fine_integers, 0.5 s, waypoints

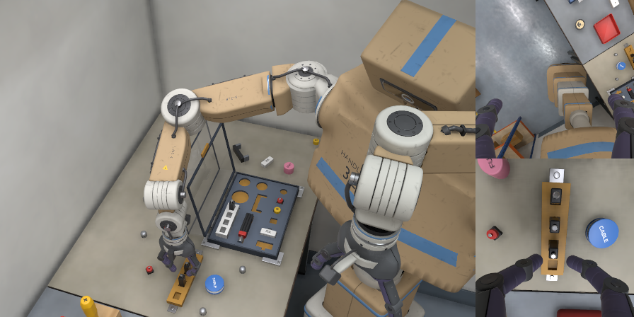R 385 -348 79, -1 0 -100, -52 85 1, 29, tips 0 -23 146, 0 22 147. L 378 143 581, 2 0 -100, 0 -100 0, 126, tips 0 75 146, 0 -74 147. Base. Camera 766 337 1275, -46 -53 -71, -75 66 -1
38541,-34788,7945,8462,-30195,-104,2863,0,-2295,14572,0,2228,14685,37800,14319,58137,31377,-15,294,12610,0,7454,14602,0,-7407,14654,0,0,0

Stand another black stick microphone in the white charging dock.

38726,-34880,4542,8219,-30376,75,2905,0,-2295,14570,0,2286,14675,37781,14314,58138,31369,-14,283,12610,0,7454,14603,0,-7407,14654,3,-1,-2
